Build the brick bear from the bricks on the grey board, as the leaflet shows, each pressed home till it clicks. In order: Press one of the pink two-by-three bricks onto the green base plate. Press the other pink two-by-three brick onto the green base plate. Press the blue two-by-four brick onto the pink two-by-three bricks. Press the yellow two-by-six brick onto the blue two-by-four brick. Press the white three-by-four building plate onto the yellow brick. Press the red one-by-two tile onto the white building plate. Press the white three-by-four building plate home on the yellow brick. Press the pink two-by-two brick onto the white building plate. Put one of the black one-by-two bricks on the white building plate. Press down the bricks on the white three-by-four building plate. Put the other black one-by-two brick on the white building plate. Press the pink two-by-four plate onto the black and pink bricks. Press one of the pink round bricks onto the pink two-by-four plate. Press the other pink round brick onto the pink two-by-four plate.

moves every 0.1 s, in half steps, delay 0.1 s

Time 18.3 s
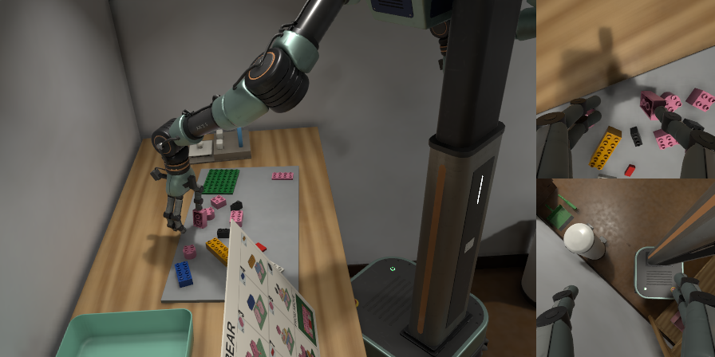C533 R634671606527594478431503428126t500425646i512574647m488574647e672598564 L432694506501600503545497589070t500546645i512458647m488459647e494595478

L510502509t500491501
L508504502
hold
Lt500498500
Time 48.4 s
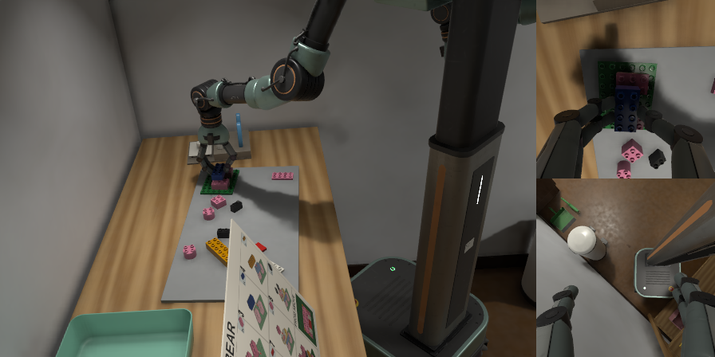C533 R634661606527594479431503428126t500425646i512574647m488574647e673588564 L447696568500600500599500487025t500523644i512480646m488480646e506613521

L502498500
L500496500
L500494500
L500494500500498500500
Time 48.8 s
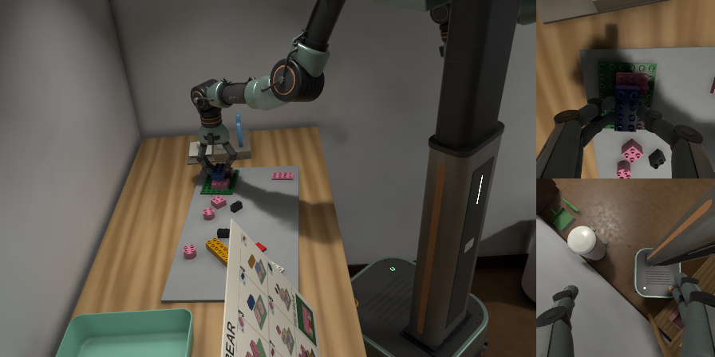C533 R633661606527594478431503428126t500425646i512574647m488574647e673588564 L447696568500600500599500487025t500523644i512480646m488480646e506613521

hold
L502498500
L502500500
L502502500
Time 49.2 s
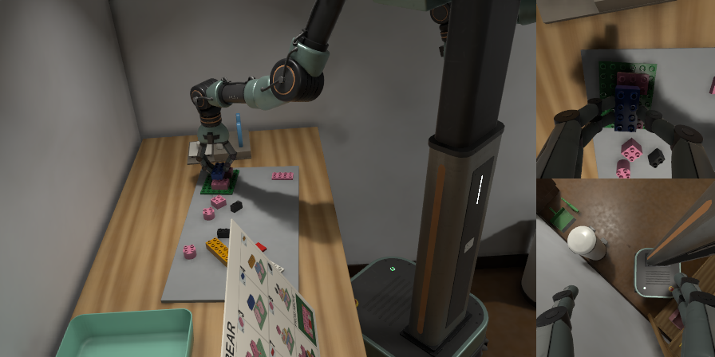C533 R634661606527594478431503428126t500425646i512574647m488574647e673588564 L447696568500600500599500488025t500523644i512480646m488480646e506613521

L500504500
L500506500
L502506500
hold
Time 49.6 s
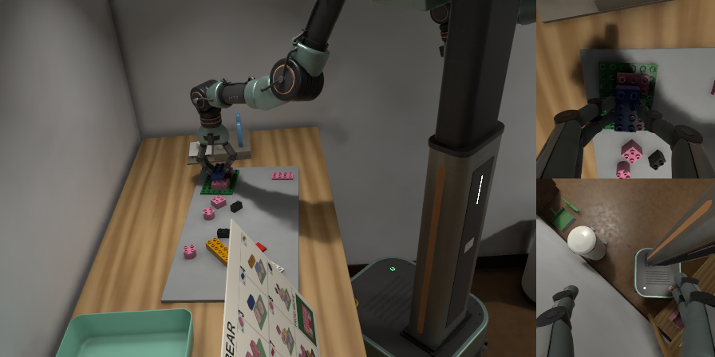C533 R634661606527594479431503428126t500425646i512574647m488574647e673588564 L447696568500600500599500488025t500523644i512480646m488480646e506613521

hold
hold
L500512500
L502520500
L502526499
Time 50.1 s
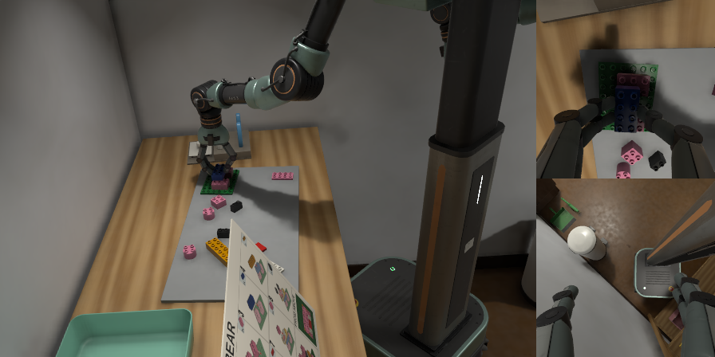C533 R634661606527594479431503428126t500425646i512574647m488574647e673588564 L447697568500600500599500488025t500523644i512480646m488480646e506613522

L502530499
L502530499
L502528499
L502522499
